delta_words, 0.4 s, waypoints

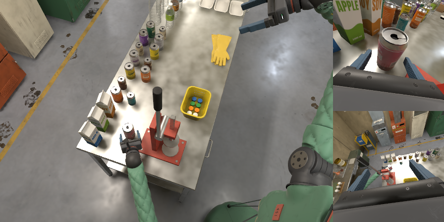R 253 540 607, -82 55 13, 22 10 97, 110. L -198 1343 530, -22 42 88, 97 0 24, 90. Camera 1410, 1 89 46, 100 -2 0

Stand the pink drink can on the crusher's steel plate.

R up 1 near 1 tipaway 0 L left 8 down 14 away 34 tipnear 1
